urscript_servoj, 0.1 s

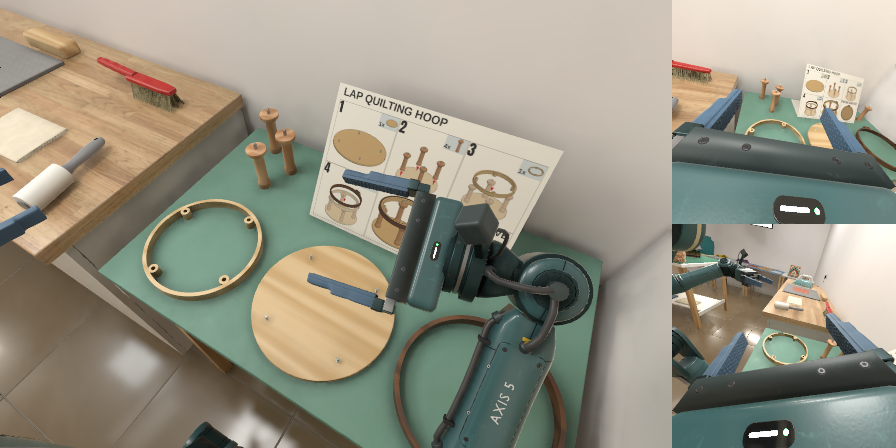R joints 28 -1 -5 99 -87 97 -78, 421 5 345, -20 98 -7, 88 21 42, 110. L joints -38 -4 70 137 108 -60 122, 247 424 300, 99 -10 -7, -10 -99 4, 110. Torso joints 505. Base. Camera 230 -128 658, 49 35 -80, 56 -83 -1
servoj([0.4884, -0.0094, -0.0909, 1.7256, -1.5267, 1.6891, -1.3670]) # right
rq_move(0) # right
servoj([-0.6661, -0.0726, 1.2182, 2.3909, 1.8792, -1.0411, 2.1329]) # left
rq_move(0) # left
set_torso([0.505])
set_base([0.000, 0.000, 0.0000])

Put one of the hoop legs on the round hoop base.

servoj([0.4875, -0.0085, -0.0893, 1.7267, -1.5250, 1.6899, -1.3671]) # right
servoj([-0.6667, -0.0745, 1.2184, 2.3936, 1.8793, -1.0409, 2.1326]) # left
set_base([0.022, 0.033, 0.0166])
